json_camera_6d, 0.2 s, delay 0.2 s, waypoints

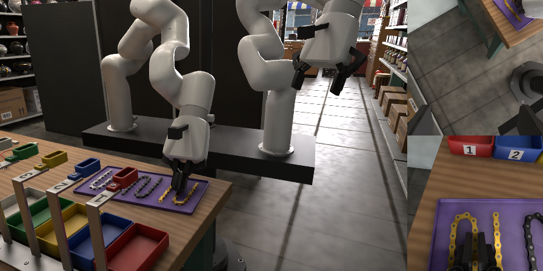R -55 104 656, -19 92 -33, -96 -10 27, 6. L 248 -110 624, -31 95 6, -58 -24 78, 89. Camera 362, 0 -94 -35
{"right": {"position": [-0.055, 0.104, 0.656], "rotation": [-0.222, -0.368, -0.903, -0.957, -0.096, 0.275], "gripper": 0.006}, "left": {"position": [0.248, -0.110, 0.624], "rotation": [-0.755, -0.207, -0.622, -0.576, -0.244, 0.780], "gripper": 0.089}}

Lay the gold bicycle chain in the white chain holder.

{"right": {"position": [-0.055, 0.086, 0.649], "rotation": [-0.222, -0.376, -0.899, -0.954, -0.105, 0.280], "gripper": 0.000}, "left": {"position": [0.248, -0.110, 0.624], "rotation": [-0.755, -0.208, -0.622, -0.576, -0.244, 0.780], "gripper": 0.089}}
